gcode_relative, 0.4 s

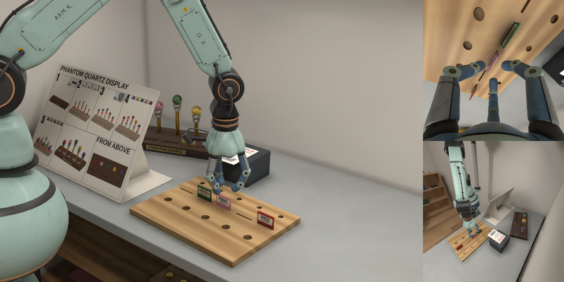R 368 -279 76, 0 0 -100, 100 -6 0, 34, tips 0 -25 147, 22 13 146, -21 12 146. Base. Camera -584 -999 683, 72 58 -38, 63 -78 1

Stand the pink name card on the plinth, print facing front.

G91 G1 X0.2 Y-0.2 Z-18.0 A0.0 B0.0 C0.0 S34.2
